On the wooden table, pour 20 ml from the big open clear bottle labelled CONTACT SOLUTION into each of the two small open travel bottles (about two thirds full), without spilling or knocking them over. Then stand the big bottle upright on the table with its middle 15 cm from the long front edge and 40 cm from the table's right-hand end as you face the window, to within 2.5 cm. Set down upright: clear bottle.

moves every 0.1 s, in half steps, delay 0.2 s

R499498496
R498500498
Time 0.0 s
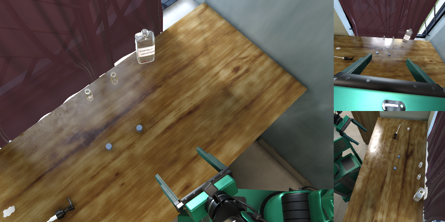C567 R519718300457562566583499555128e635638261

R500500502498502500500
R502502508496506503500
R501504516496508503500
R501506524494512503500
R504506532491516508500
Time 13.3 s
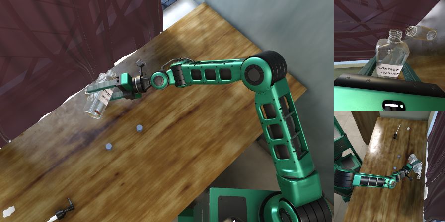C567 R442787387407536495536593499076e581697361

R500498498493500503500
R500498498493500503500
hold
R502496498498500500500
hold
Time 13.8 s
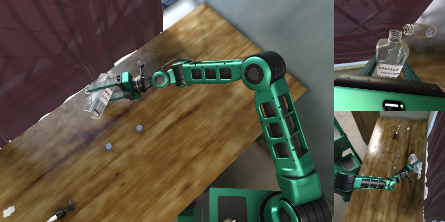C567 R442787387406533492533594491076e582701363

hold
hold
hold
hold
hold
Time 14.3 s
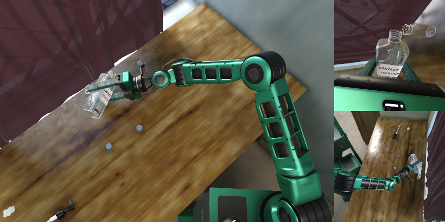C567 R442787387406533492533594490076e583701364

hold
hold
R500496498
hold
R499494496498500500500
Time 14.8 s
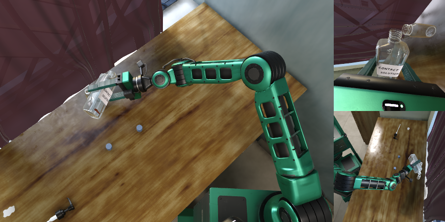C567 R442787387406533492533594490076e582701364

R499492496494500503500
R500492498493500503500
R500490498493500503500
R499490496
R500492498496500501500
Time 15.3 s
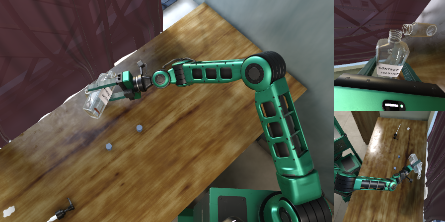C567 R442786387405531491532594488076e583702364

hold
hold
hold
hold
hold
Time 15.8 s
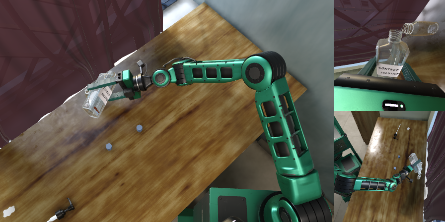C567 R442785387405530490531594484076e584703365

hold
hold
hold
hold
hold
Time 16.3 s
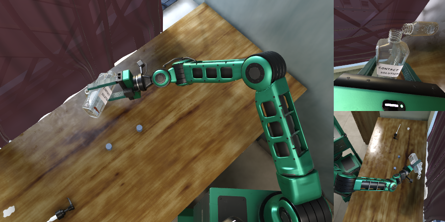C567 R442785387405530490531594484076e584703365

hold
R500496498498500500500
hold
hold
hold
